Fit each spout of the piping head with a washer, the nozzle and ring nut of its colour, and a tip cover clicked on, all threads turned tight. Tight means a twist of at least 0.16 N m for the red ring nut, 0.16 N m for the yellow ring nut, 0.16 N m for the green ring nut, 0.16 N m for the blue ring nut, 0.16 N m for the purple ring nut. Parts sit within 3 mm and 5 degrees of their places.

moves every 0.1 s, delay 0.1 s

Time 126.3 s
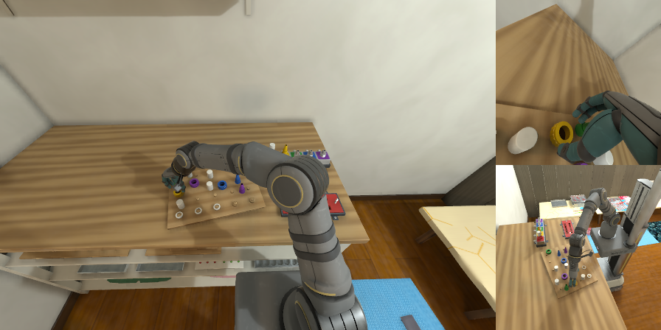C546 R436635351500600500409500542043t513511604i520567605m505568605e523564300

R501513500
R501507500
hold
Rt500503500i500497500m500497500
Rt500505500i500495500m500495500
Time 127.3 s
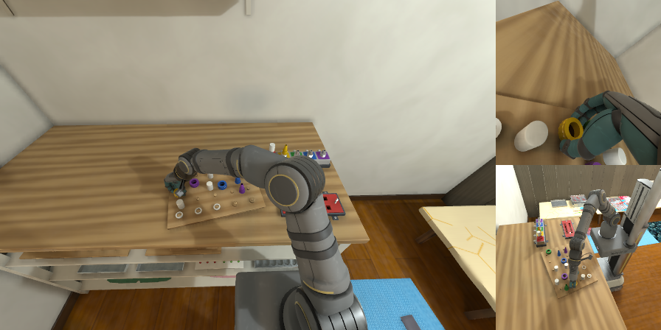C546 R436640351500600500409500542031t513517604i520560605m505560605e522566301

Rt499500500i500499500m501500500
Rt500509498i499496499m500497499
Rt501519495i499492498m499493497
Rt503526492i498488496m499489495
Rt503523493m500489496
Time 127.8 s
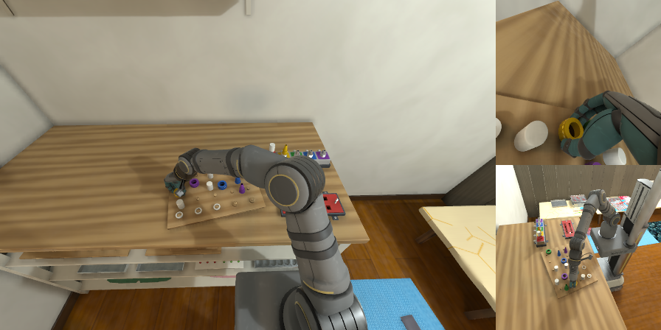C546 R436640351500600500409500542027t513519604i520558605m505559605e522566301

Rt503524493i498487496m500488496
hold
hold
hold
R501491500
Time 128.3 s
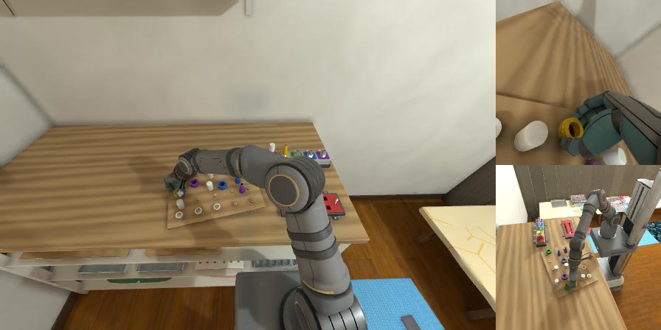C546 R436640351500600500409500542026t513519604i520558605m505558605e522566301

R502482501
R509470504
R518464507
R535464515500501501500e528488494
R551469521500502500500
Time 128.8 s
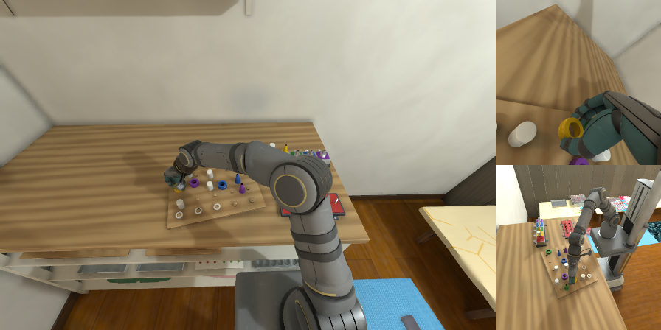C546 R439632352500600500409500542026t513519604i520558605m505558605e524564300

R564476527
R570481529500503500500
R572484530
R573485530500503500500
R573486530499503500500
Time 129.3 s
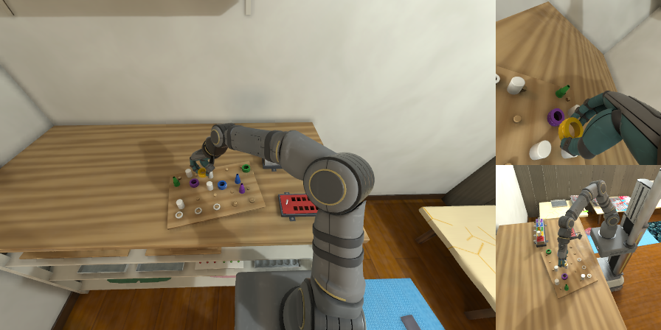C546 R462623362500600501410500544026t513519604i520558605m505558605e537559297

R573486530
R573485530499503500500
R574486530500503500500
R573485530500503500500
R573486530500503500500
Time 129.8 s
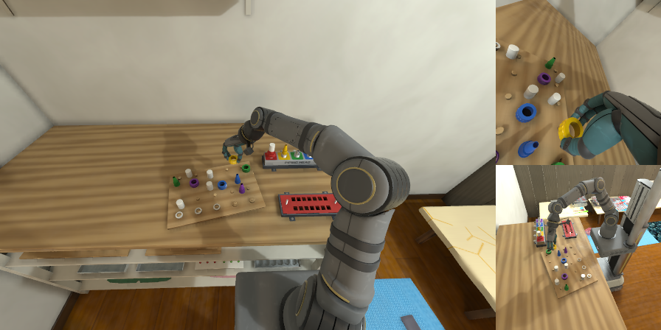C546 R490618373500600500412500548026t513519604i520558605m505558605e549559295

R573486531500503499500
R573486531500503499500
R573486530500503499500
R573487530500503500500t501524492i499487497
R571492529500503500500
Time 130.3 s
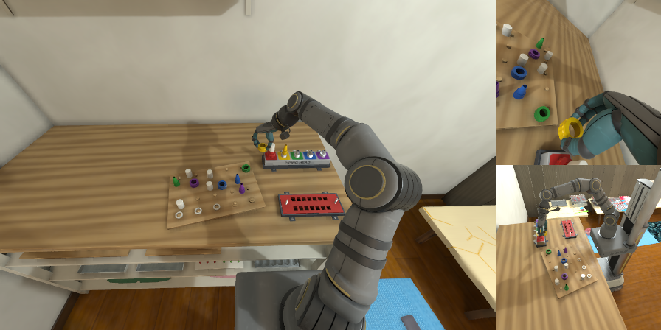C546 R517612385500600500414500551026t513519604i520558605m505558605e557563297

R567501527
R552516521500502500500
R534528514500502500500
R517531507
R507527503
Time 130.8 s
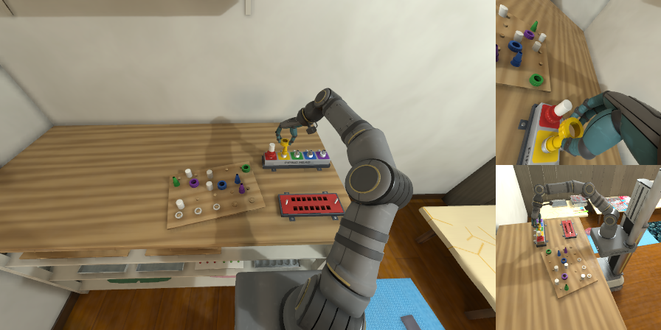C546 R538616393499600500416500554026t512519604i521558605m505558605e563572304

R503518501500501499500
hold
hold
hold
hold
hold
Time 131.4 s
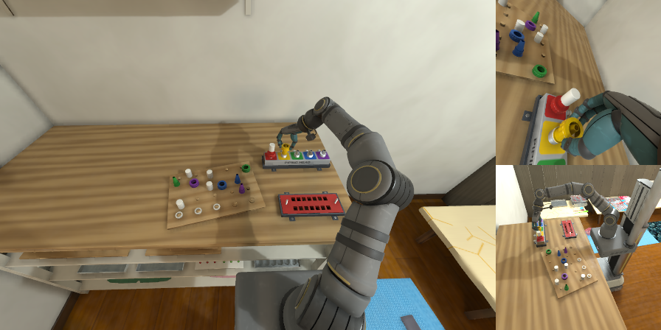C546 R540622394500600500416500554026t512519604i521558605m505558605e565573304

Rt503524493
R499499500
hold
R499500500
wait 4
R500501500
R500503500
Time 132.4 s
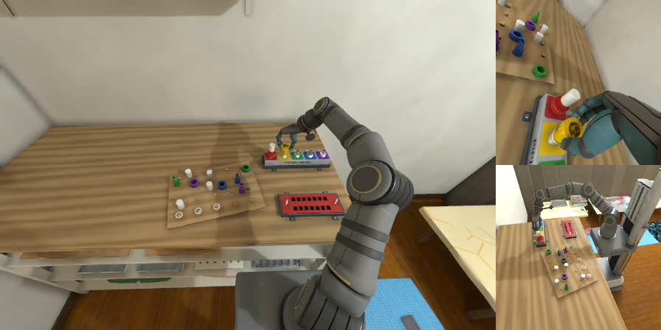C546 R539622394500600500416500554026t513519604i521558605m505558605e564573304

R500505500
R500507500t504524492i497487496
R500507500
R500508500
R500507500
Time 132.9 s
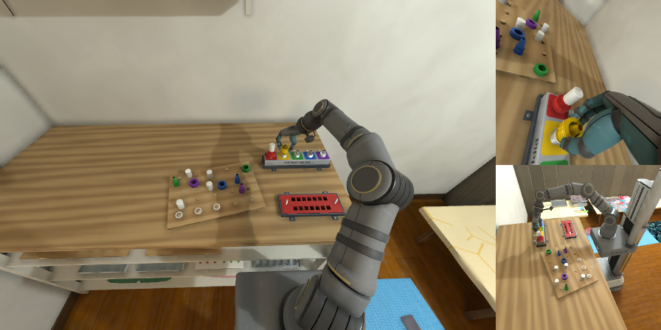C546 R539624394500600500416500554026t514519604i520558605m505558605e565573304

R501507500
R501505500
hold
R500502500
R500503500t501524492
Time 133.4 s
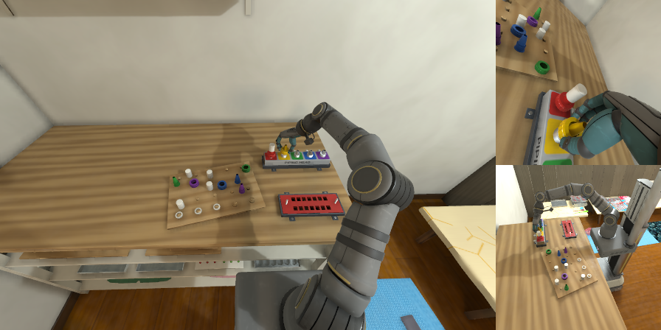C546 R539626394500600500416500554026t515519604i520558605m505558605e565574304

R500504500
R500500500
hold
hold
Rt500524492
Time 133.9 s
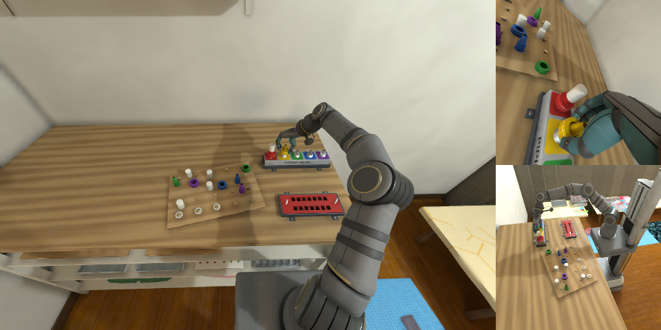C546 R539626394500600500416500554026t515519604i520558605m505558605e565574304

hold
hold
hold
R501500500
hold
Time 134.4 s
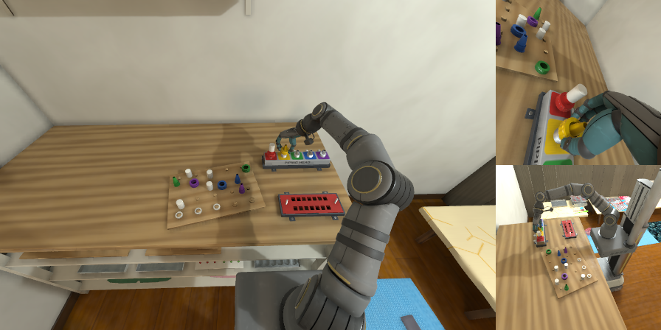C546 R539626394500600500416500554026t513519604i520558605m505558605e565574304

hold
hold
hold
R500500501
hold
R499500501
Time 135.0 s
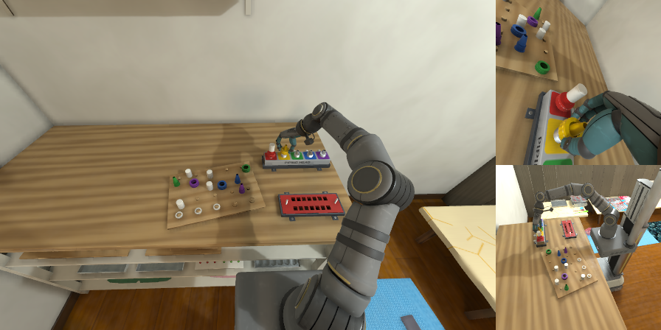C546 R539626394500600500416500554026t513519604i520558605m505558605e565574304

R499500500
R499500499
R499500498
R501500498
hold
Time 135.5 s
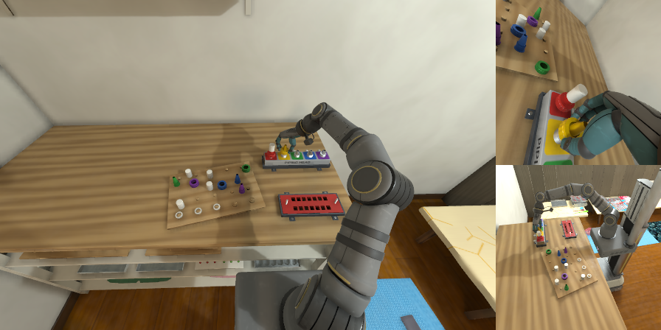C546 R539626394500600500416500554026t513519604i520558605m505558605e565573304

R503500500
hold
R502500502
R501500503
R499500503t500524492i499487496m500489496
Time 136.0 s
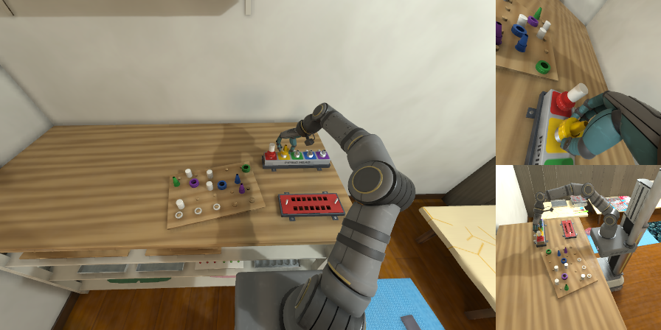C546 R540627394500600500416500554026t513519604i520558605m505558605e565574304

R498501502
R497501500
R499501499
hold
R501500499
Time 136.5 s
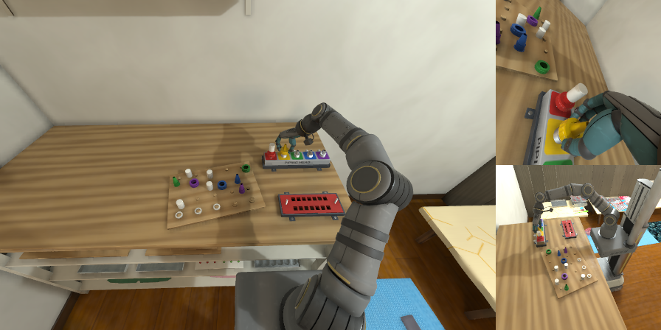C546 R539627394500600500416500554026t512519604i521557605m505558605e565574305

hold
hold
Rt504524492
hold
R501502500
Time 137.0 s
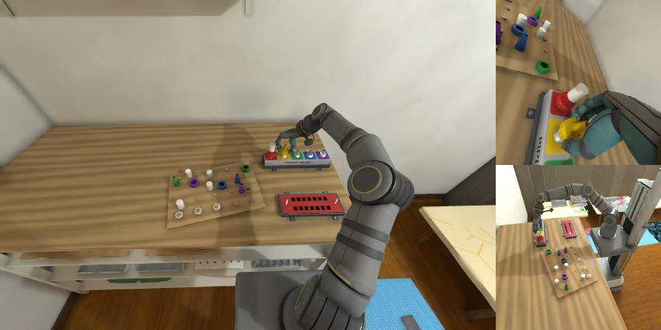C546 R539627394500600500416500554026t511519604i521557605m505558605e565574304

R501504500
R501506500
R500507500
R500506500
hold
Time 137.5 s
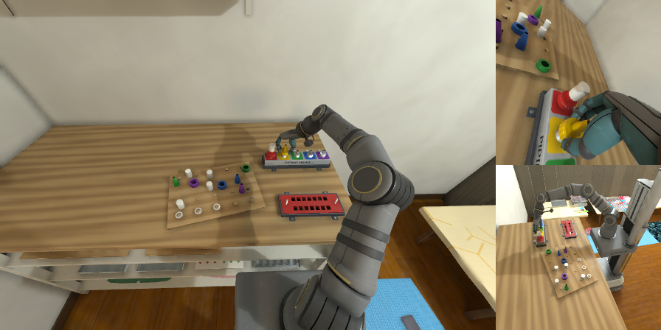C546 R539628394500600500416500554026t512519604i521558605m505558605e566574304

hold
R501503500500508500500
R501503499500518500500t503523494m500490497
R501503499500535500500t503522494i498488497m500491497
R501503500499549500500t503521494i498489497
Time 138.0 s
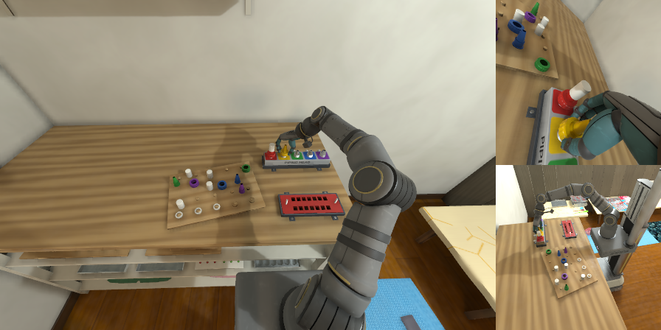C546 R539629394500600500419500559026t512519604i521558605m505558605e565572303

R501503499499560500500t503520494
R501504499500566500500
R501503499500568500500
R501503499501569500500t504519495m500491498
R501502499501568500500
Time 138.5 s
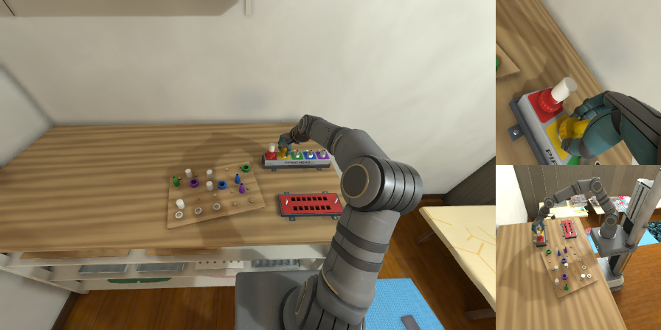C546 R539629394501600499479501598026t512519604i521558605m505558605e551559295

R501502500501569500500
R501501500501569499500m500491497
R501501500501570499500
R501501500501569498500
R500501500501569498500
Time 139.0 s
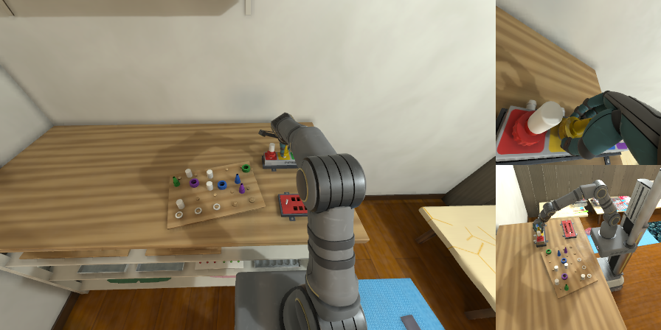C546 R540629394498600499563502578026t513519604i521558605m505558605e532560297

R500501500500567498500
R500501500500564498500t502516496i498491498m500493498
R500502500500549499500t501507499i499496499m500497499
R500502500500528499500t501500500i500501500m500501500
R500501500500497500500t501499500i500502500
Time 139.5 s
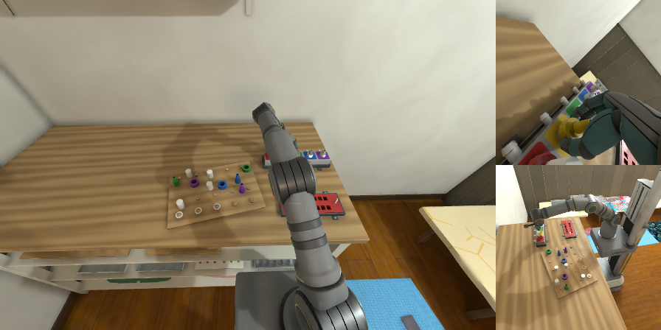C546 R540629394499600500600501504027t512518604i521558605m504558605e523577312

R500501500500469500500t501499500i500502500m500502500
R500500499500448500500t501498500i500503500m500502500e510446460
R500500498500436500500t501496500i500505500m500505500
R500500498500431500500t500497500
R499500498500429500500t499498500m501503500
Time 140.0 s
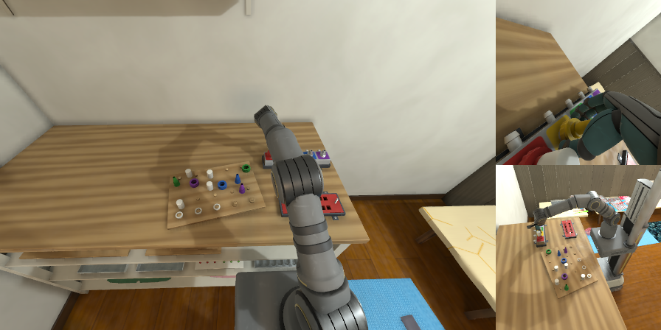C546 R540630394499600500593501536034t514515605i521562605m504561605e525569305

R499500499501428500500t499500500
R499500499501428500500i499501500
R500499500501428501500
R501499501501429500500t500501500
R502498502501429501500
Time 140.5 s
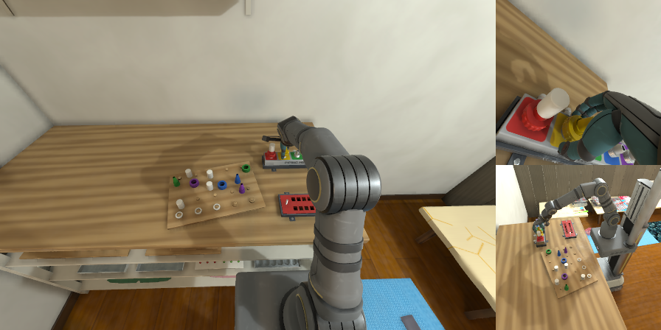C546 R539630393500600498526502597039t513513605i520565605m505564605e539558294

R502496502502429502500t500501500i500499500m500499500
R502495502502428503500t500505500i500495500
R502494502502429504500
R503496501502443503500t500505500i500495500
R503498501501464503500t500504500i500495500
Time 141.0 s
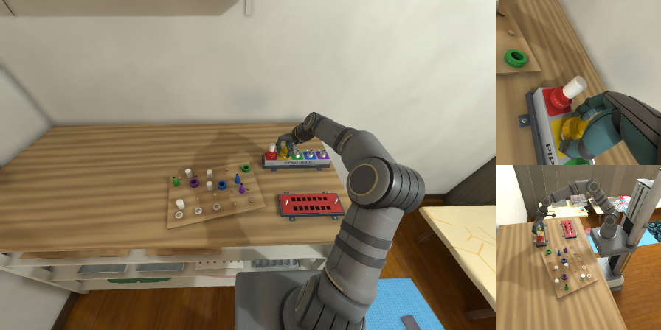C546 R539630394502600499431502572033t513517605i520561605m505563605e563569302

Rt499500500i500495500m500501500
Rt499504499i500498499m500498499
Rt500511498i499494499m500494499
Rt501516496i499493498m500492498
Rt500508499i499495499m500497500
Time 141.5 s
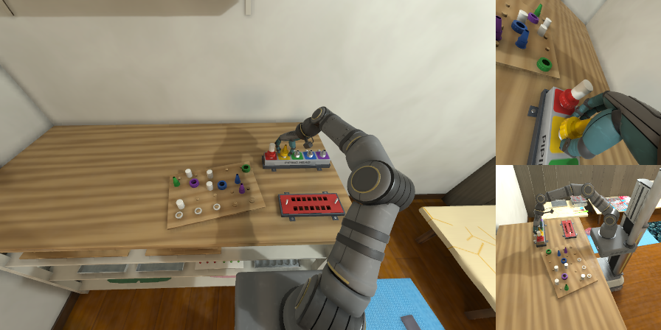C546 R539630394500600500416500555030t513518604i520560605m505562605e565573304

R500499500500514500500t500508498i499494498
R500499500500535500500t501510498i499493498m500498499
R500500500500554500500t501512497i499492498m500496499
R500500500500566500500i499493499m500497499
R500500499500570500500t502514497i499491499m500496499
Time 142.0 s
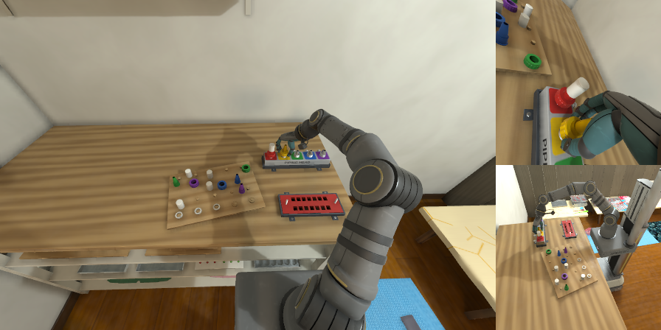C546 R539630394500600500433501575028t512519604i520559605m505560604e562567300

R501500500500572500500t503516496i499490498m500495498
R501499500501572500500t504517495m500494498
R501499500501572500500t505518495i498488497m499493498
R501498500502572499500
R501498501501573498500e456517519
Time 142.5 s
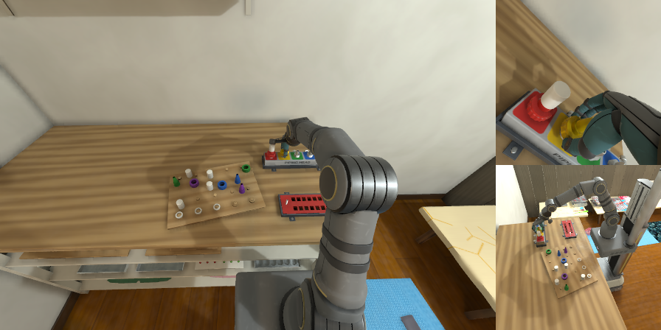C546 R539630394499600498519502598027t512520604i520560605m505560604e540558294

R501498501501573497500
R501498501501573497500
R501498500501572497500
R501498500500570498500
R500498500500557498500t501510498i500495499m500498499
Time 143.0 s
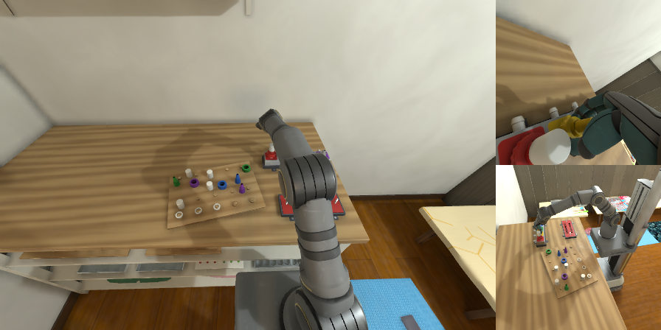C546 R540630394499600500591501542027t513519604i519559605m505558604e526567304

R500499499499537499500t500501500i500501500m500501500
R500499499499507499500t501500500i500502500m500501500
R500499499499477500500t502499500i500502500m500502500
R501499499499453500500t502499500i500503500m500502500
R500499499500438500500t502498500i500503500m500503500
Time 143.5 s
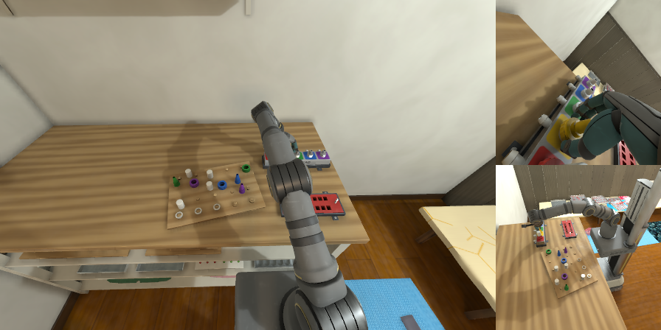C546 R540630394500600500600500501031t512516605i520560605m504560604e523579313

R500500498500431500500t501497500i500503500
R499501498500429500500m500501500
R499501498500428500500
R499500499500428501500t499500500i500501500m500501501
R500500499501428501500m501501501
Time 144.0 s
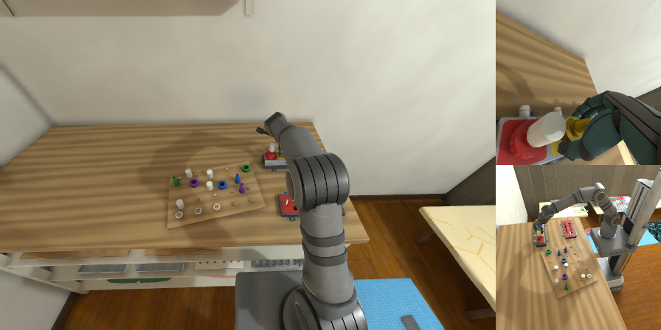C546 R540630394500600499564501577037t514513605i520564605m504563604e530560297

R501499500501429501500m501502501
R502498501502429501500
R502497502502429501500
R501495503502428502500t500506500i500495500m500495500e565533520
R501494503502428503500
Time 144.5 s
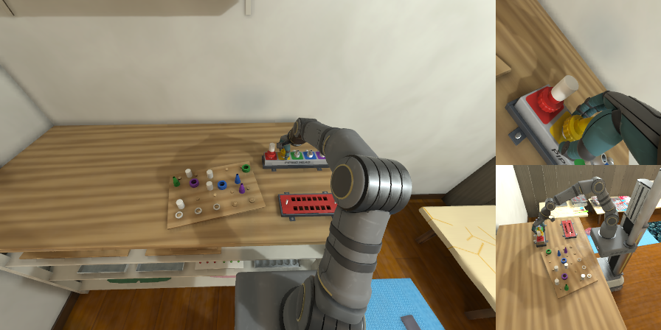C546 R539631393502600497476503597038t513514605i520565605m505565605e550559295

R502495502502438504500i500495500m500494500
R504497501501458504500t499500500i500494500m500494500
Rt499500500i500494500m500494500
R502500500500491501500t499502499i500499499m500499499
Rt500510498i500496499m500497498
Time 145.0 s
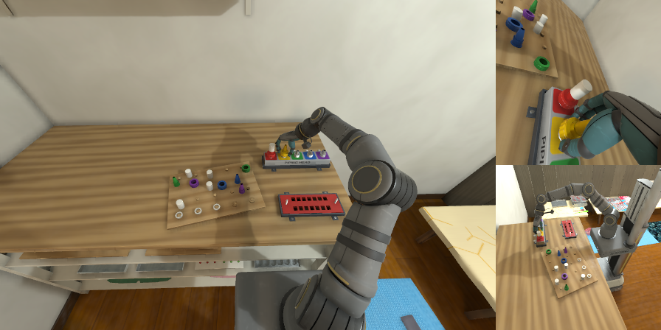C546 R539630394500600500417500556030t513516605i520559606m505558606e565573304

Rt501517496i499493498m500494497
Rt501517496i499491498m500491497
R500499499499509501500t501513497m500492497
R500499500499529500500
R500499499499549500500i499492498
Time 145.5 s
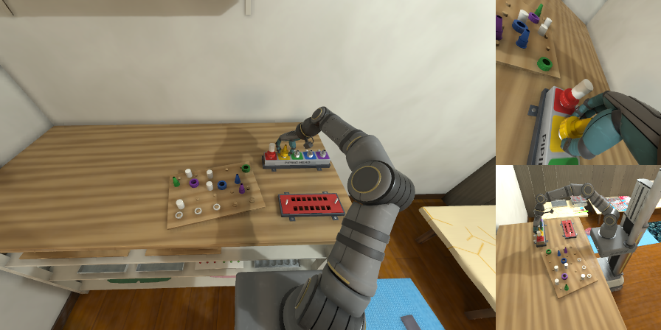C546 R539630394500600500417500556027t513519604i520559605m506559605e565573304

R500500499500563499500t503515497i499491498
R501500499500569500500t503517496m499492498
R501500499501572500500t504519495i498490497m499491497
R501499499501572500500
R501499499502572500500m500490497
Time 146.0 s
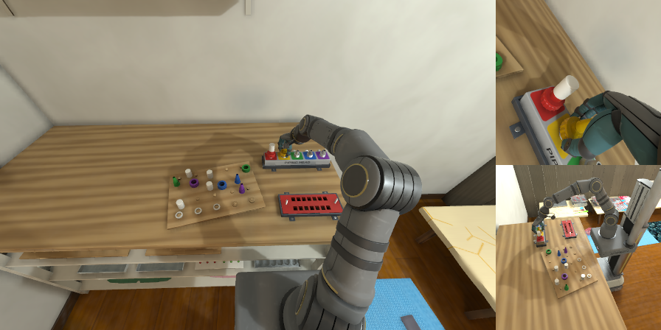C546 R539630394501600498476502597027t512519604i520559605m505559605e551560295

R501498500502572500500
R501498500502573499500
R500498500501573498500
R500498500501574497500
R500498501501572497500
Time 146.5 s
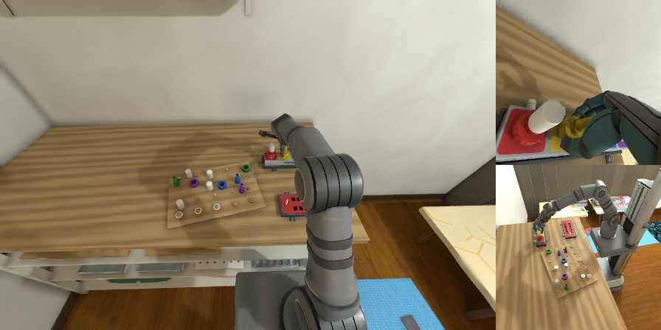C546 R540630394498600499571502570027t514519604i520559605m505558605e528563300

R500498501500570498500
R500498500500562498500t501513497i499493498m500495498
R499499500500543499500t501504500i500499500m500499500
R500498499500518499500t502500500i500502500m500501500
R500498499500486500500t502499500i500503500m500501500
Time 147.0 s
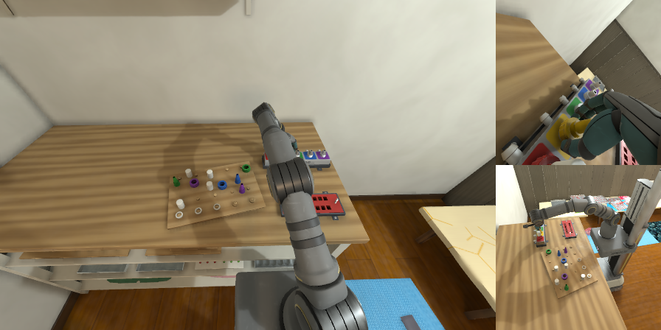C546 R540630394499600500600501501028t512517604i519558605m505558605e523579313

R500499499500460500500t502499500i500503500m500502500
R500499499500442500500t501499500i500503500m500502500
R500500499500433500500t501497499i500503500m500504499
R499500499500429500500
R499501499500428500500t500498500m500502500
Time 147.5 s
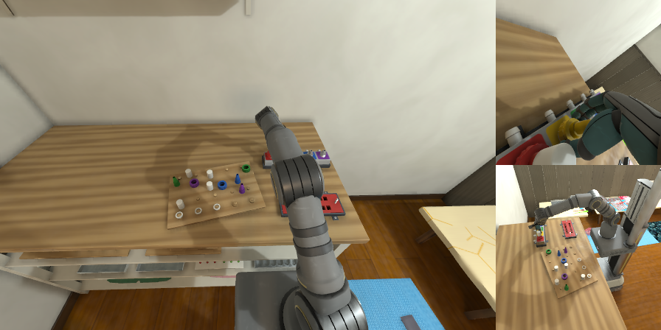C546 R540629394500600500591501542034t514515605i520562605m505561605e524567304

R499500499501428500500t499500500m500502500
R500500499501428500500
R501499500501429501500i500501500m500501500
R502498501501429501500e564506501
R502497502502429501500
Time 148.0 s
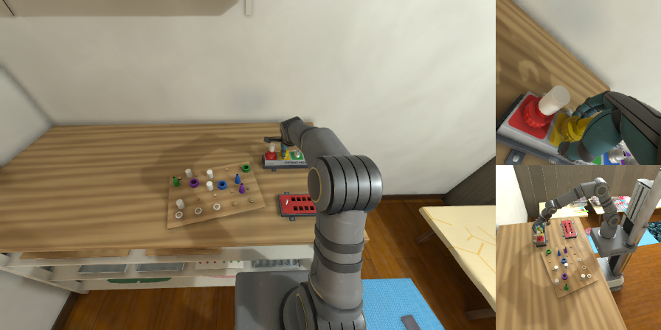C546 R539630393500600498518502598038t513513604i519564605m505564605e539557294

R502496502502429502500t499503500i500497500m500497500
R501495502502428503500t499505500i500496500m500495500
R502495502501433504500
R503497501501451504500t500504500i501496500m500495500
R503498500501471503500t500499500i501496500m500495500
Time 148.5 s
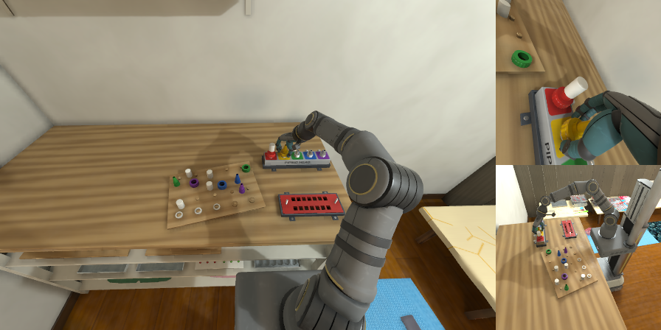C546 R539630394502600499432502574032t512517604i519561605m505561605e561567300

Ri500496500m500498500
Rt500503500i499499500
Rt501511498i499496499m500495498
Rt501518496i499492498m500491497
R501500500500505500500t501518496i499491498
